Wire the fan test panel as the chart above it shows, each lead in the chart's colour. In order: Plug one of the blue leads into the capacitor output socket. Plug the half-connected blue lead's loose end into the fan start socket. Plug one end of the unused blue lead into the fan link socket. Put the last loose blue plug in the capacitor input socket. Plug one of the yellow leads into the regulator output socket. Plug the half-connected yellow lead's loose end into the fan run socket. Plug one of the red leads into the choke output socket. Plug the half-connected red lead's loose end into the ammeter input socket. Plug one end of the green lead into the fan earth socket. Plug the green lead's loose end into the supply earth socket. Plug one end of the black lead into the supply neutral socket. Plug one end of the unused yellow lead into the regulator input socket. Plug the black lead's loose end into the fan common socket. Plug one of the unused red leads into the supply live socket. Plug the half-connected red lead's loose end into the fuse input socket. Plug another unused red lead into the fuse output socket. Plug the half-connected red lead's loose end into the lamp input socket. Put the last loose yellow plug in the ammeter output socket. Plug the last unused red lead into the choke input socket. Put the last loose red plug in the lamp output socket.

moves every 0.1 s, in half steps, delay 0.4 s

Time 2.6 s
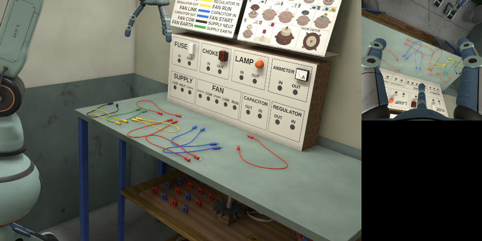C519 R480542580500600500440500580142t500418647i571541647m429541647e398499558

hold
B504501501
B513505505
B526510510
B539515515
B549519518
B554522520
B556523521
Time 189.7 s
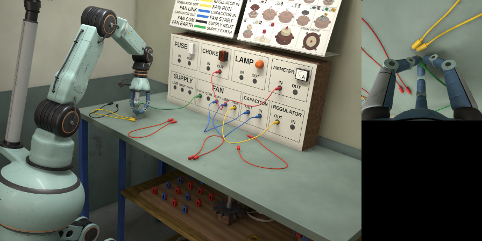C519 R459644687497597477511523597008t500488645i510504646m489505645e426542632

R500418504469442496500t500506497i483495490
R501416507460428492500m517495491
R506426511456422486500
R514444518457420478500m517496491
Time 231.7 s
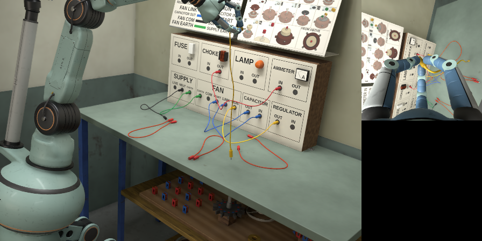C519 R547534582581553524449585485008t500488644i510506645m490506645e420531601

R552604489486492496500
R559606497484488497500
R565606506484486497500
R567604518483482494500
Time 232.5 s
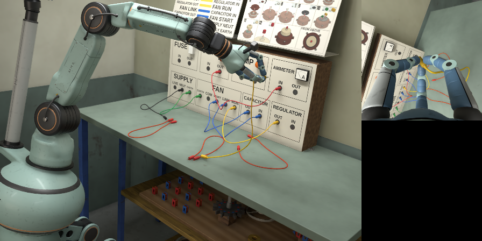C519 R569573575582553523455583468008t500488644i510506645m490506645e435536595

R555604576489478495500
R551602579493482497500
R551602584497484496500
R551596584499486497500
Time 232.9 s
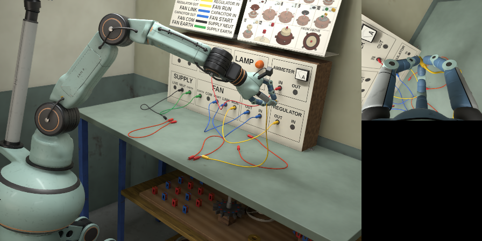C519 R583595586580553529465580451008t500488644i510506645m490506645e449543593

R547582575500490500500
R526546543
R507512514501498498500
hold
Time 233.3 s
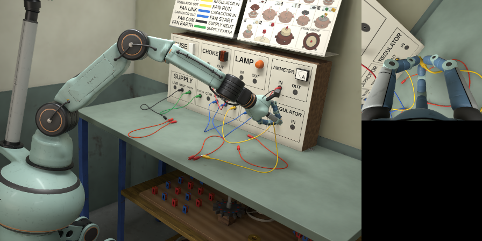C519 R594618604576553537474578443008t500488645i510506645m490506645e464554594

R501498498
R504500502
R520512523502496501500
R542524551502494501500
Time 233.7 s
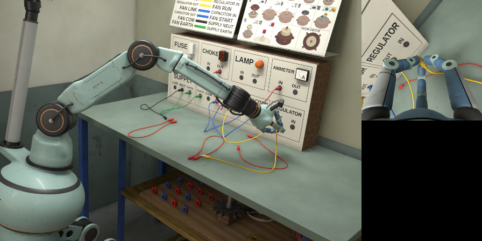C519 R599627612575553540476578442008t500488645i510506645m490506645e471563597

R548524558500494500500
R536510546498494499500
R520498523
R511498510
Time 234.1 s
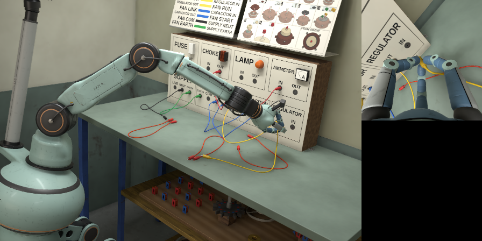C519 R602628615574553542477578443008t500488645i510506645m490506645e473565597

R505500504
hold
hold
hold
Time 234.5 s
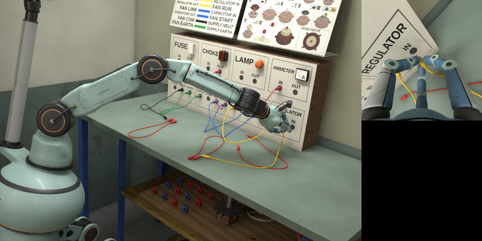C519 R609630623573553543479578441008t500488645i510506645m490506645e479574599

R506500505504502497500
R512502512507506494500
R512502512
R507502510
R504504506
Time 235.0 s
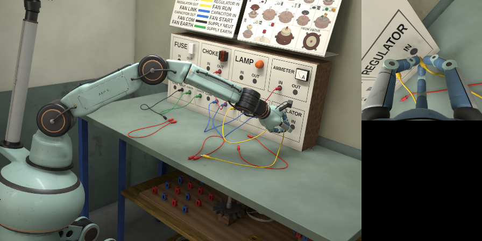C519 R609630624573553543479578441008t500488645i510506645m490506645e479575599

R504506506
R505504504
R505500504
R506498505
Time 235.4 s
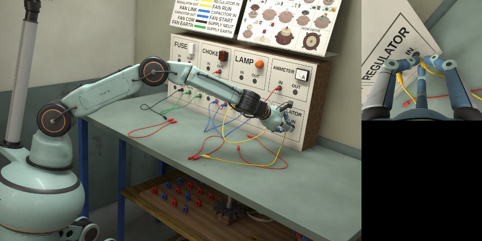C519 R611631626575550543479580444008t500488645i510506645m490506645e480576600

R506500505
R505500504
Ri481497490
hold
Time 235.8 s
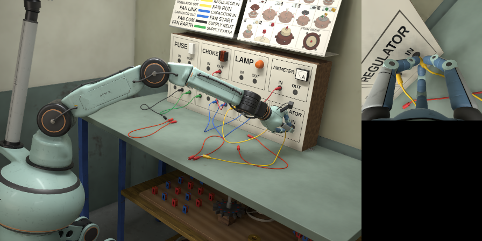C519 R612631627575550543479580444008t500488645i510506645m490506645e481578601

hold
R507500508t500503499i476494485m524493485
R514500513t500511495i468488476m532488476
R517502517t500512494i467488474m533487474
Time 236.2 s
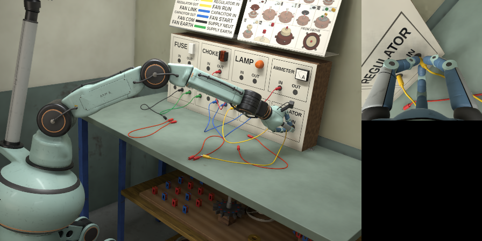C519 R613631628575550543479580444008t500488645i510506645m490506645e481579601

R517502519
R515502516t500509495i468489475m531488477
R512502512t500515490i473484479m527483479
R506504505
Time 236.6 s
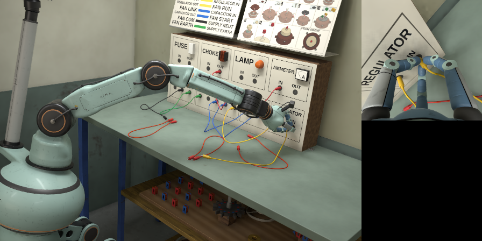C519 R614631628575550543479580444007t500489644i510506645m490507645e482580601

R498504499
R497504496
R497502496
hold
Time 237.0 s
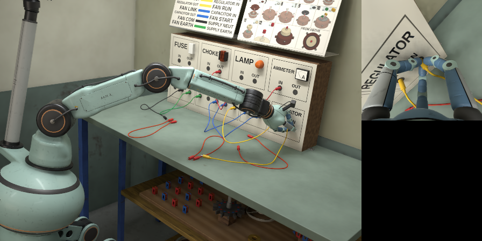C519 R615631630575550543479580444005t500492642i509507645m490508645e483582601

hold
Rt500513492i478490485m522489485
R500500500t500505498i492497496m508496496
Rt500499500i501501500m499501500
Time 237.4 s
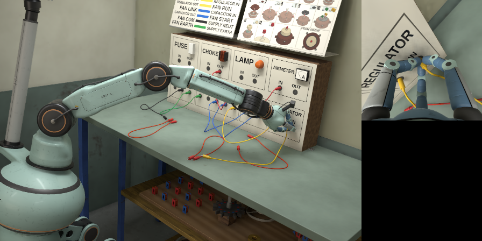C519 R614631629575549543479580444005t500491643i510504645m490505645e482581601

hold
R497502496t500498499i502501499m498501499
R491500491t500497500i503501500m498501500
R479492484496500503500t500497500m498501500
R463484476491500505500t500499500i502501500
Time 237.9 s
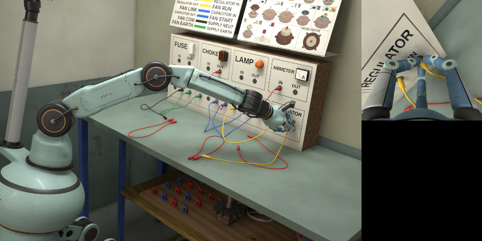C519 R614631629575549543479580444009t500489644i512505646m488506646e482581601

R432476466478492505500t500498501i503503500m497502500
R403474461464482505500t500496502i503503501m497502501
R388478470454472503500t500495502i503503501m497502501
R385486481451464501500t500496502i502502501m498502501
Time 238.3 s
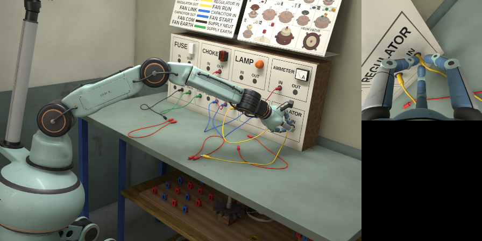C519 R611630627575551542478579443014t500485643i514506645m486507645e480578601

R384492497449454500500
R390494508450448499500t500498501
R396496520450444499500
R400496526451440497500t500501500
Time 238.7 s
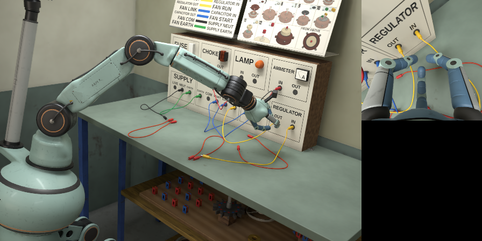C519 R590626620568563537488560421022t500481645i517509646m483509646e468559601

R408498532453436496500t500505498i493497497m507496497
R412500536455432497500t500503500i498499500m502499500
R416500542457430498500t500506497i491495496m508495496
R422502545460430497500t500498501i502501501m498501501
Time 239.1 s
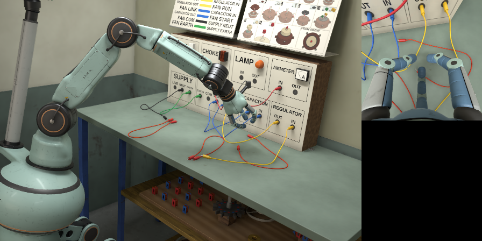C519 R567625622556575536522528407025t500479646i518510646m482510646e453546603

R426502549462426496500t500505498i494497497m506496497
R430502551464426496500t500496502i504502502m496502502
R433502553466424497500t500502499i496498499m504498499
R437502554467424495500t500497502i504502503m496503503
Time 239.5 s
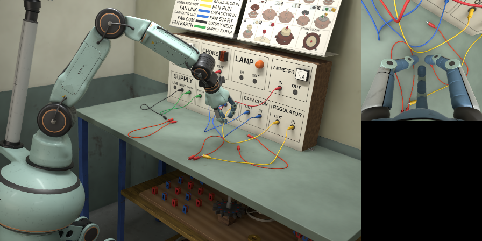C519 R548625630541584534566497425013t500485645i512507644m488507644e442540606

R441502556470424497500m497502502
R441504561472422498500i504502502
R444506562472422498500
R446506563474424499500
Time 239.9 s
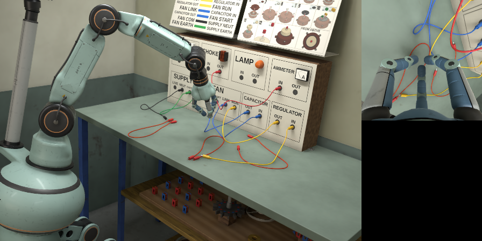C519 R532625641527592529595480475012t500484645i512507644m488507644e435537609

R447506566476422500500
R449506567476422500500
R449508571476422500500
R450510574478424501500
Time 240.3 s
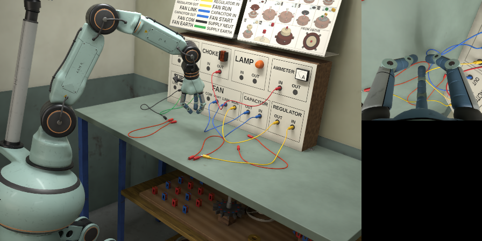C519 R519626654514597520591479536019t500482647i515509647m485509646e433537612

R452512579478422501500
R455512583478424501500
R454518589478426501500
R457524592479432501500
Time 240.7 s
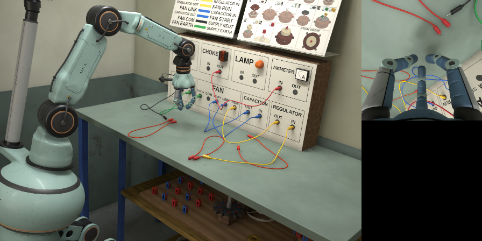C519 R508628668506599508554490584019t500482647i515509647m485509647e433539618

R464534591481438502500
R473544580481446502500
R484544548486466502500
R490538517490484502500
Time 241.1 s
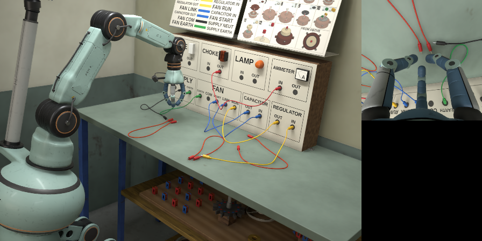C519 R497631686505600493500507600019t500482647i515509647m485509647e436544628

R496520500
R499508497499500502500
hold
hold
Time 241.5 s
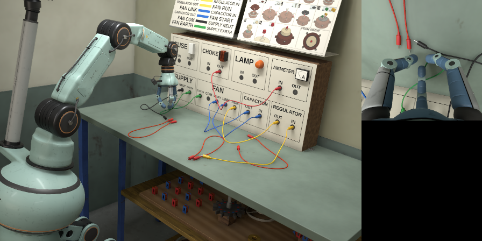C519 R492640700507598483468519593019t500482647i515509647m485509647e439554642

R493510486
R488522474500498500500
R490524475
R493522486500498500500
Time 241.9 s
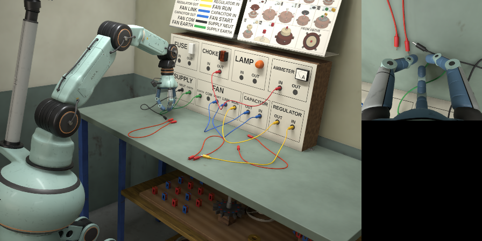C519 R492642700506598482466520592019t500482647i515509647m485509647e439555643

R496518494
R498514499
R500510500
R500506500
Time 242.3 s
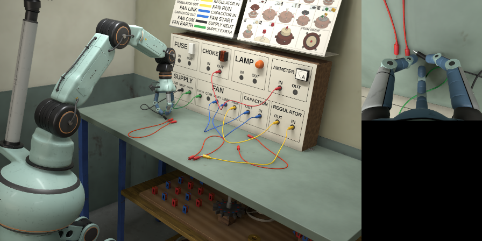C519 R490646695507598482465519592019t500482647i515509647m485509647e438553641

hold
R500502500
hold
hold
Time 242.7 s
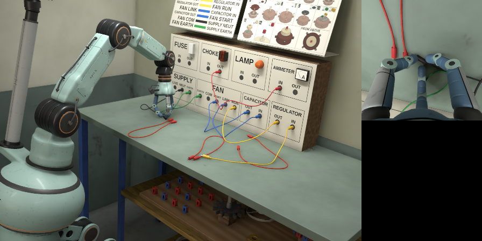C519 R490649695507598482465520592019t500482647i515509647m485509647e438553641

hold
R501502498
hold
R502504496
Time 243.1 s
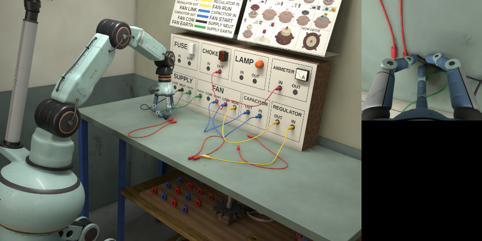C519 R490649695507598482465520592019t500482647i515509647m485509647e438553641

R502504496
R502504496t500499500
R501506498
hold
R500504500
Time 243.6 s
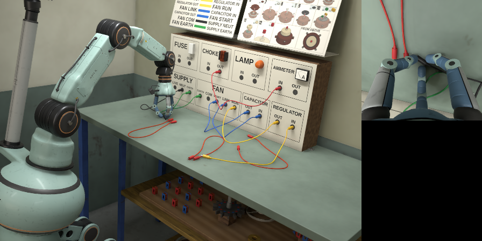C519 R490649694507598482465520592019t500483646i515509647m485509647e438553641

hold
R500504500t500499501
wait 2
R500506500496500498500t500498501i495498500m504497500
R501506498491500496500
Ri495497500m504497500
R501506498i499500500
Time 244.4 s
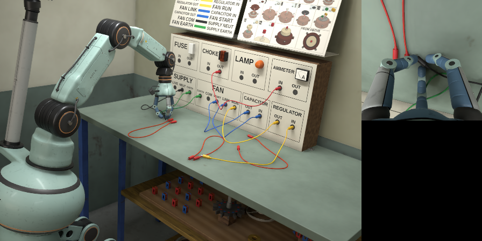C519 R490649694507598482465520592019t500483646i515509647m485509647e439553641

Rt500505498i495497497m506498497
Rt500510496i490494494m511495494
R501502498t500513494i486492491m515492491
R500496500
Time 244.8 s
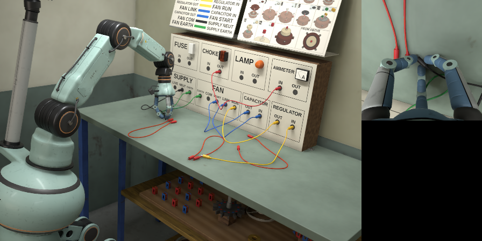C519 R490649694509597478465524591015t500481647i512507647m487507647e439554642

R500488500i486492492
R500480500t500507497
R500474500t500505498i485494492
R500474500
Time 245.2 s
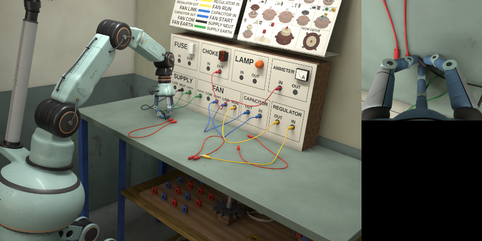C519 R490650693509597478466524591011t500484646i511506646m489506646e439554642

R500484500m515495491
Ri486497492m516496491
Rm517496491
Ri485497492
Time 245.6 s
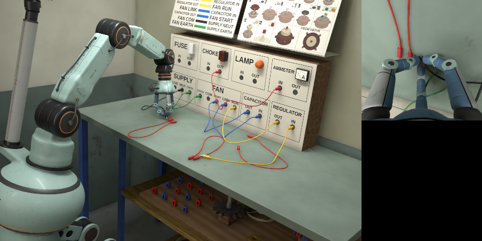C519 R490646693509597478465524591008t500487644i511504645m489504646e438553641

Rt500503499m516496491
R502496501498498499500t500504498i483497491m517496490
R509480500496494498500
R520466500492484494500m518496490
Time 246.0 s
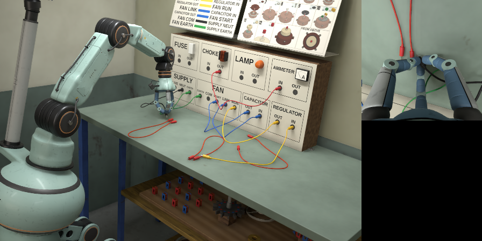C519 R490644693509597478465524591006t500489643i510504645m489504646e437552641

R532462502483462485500
R540466505473442478500t500502499i482497491m519495489
R540474505467432476500
R540480505465430475500
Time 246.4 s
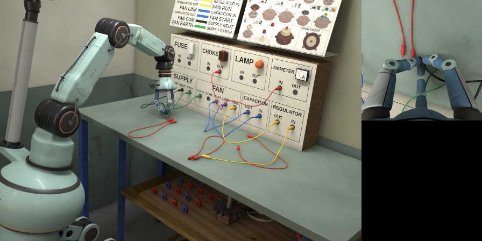C519 R491642693510597477464525590006t500489643i510504645m489504646e437552641

R538486504466430473500i482497490
R536490504466430473500t500501500i481497490
R534492503466430473500m519496490
R533492505466430473500
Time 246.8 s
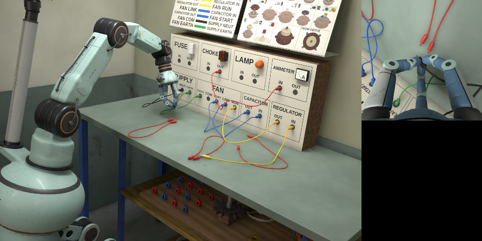C519 R499634694533589468439546565006t500489643i510504645m489505646e435552643

R535496505468432474500i481498490
R534498507468432474500i482498491
R536498508469434477500t500501500
R538500509469434477500
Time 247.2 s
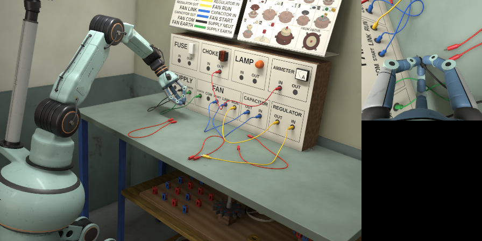C519 R509631695564572473429569514007t500489644i510504645m489505646e431550641

R540502510470436475500i482498490
R538504513471440477500t499500500m519497489
R540506519473442478500
R539506520479452484500m520497489
